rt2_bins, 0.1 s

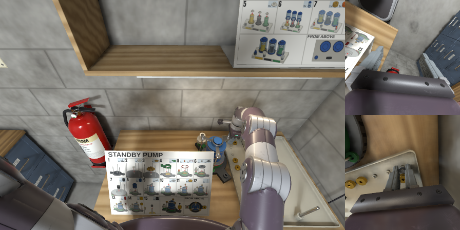R 582 -336 29, 1 1 -100, 99 -14 1, 18. L 137 386 178, 0 -1 -100, -30 95 -1, 94. Base. Camera 25 1 769, 72 1 -69, 1 -100 0

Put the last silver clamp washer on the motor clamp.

0 124 129 141 128 128 128 255 128 128 128 128 128 128 0 128 128 128
